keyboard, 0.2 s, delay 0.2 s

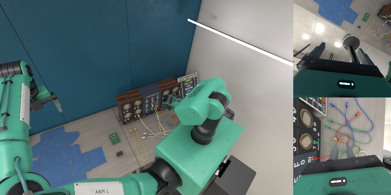R 263 1096 960, 39 87 30, 61 0 -79, 26. L -398 503 397, 0 100 0, 71 0 70, 110. Base. Camera 1283, 1 70 71, 100 -1 0

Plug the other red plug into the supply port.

R> d41 f16 w6 e11
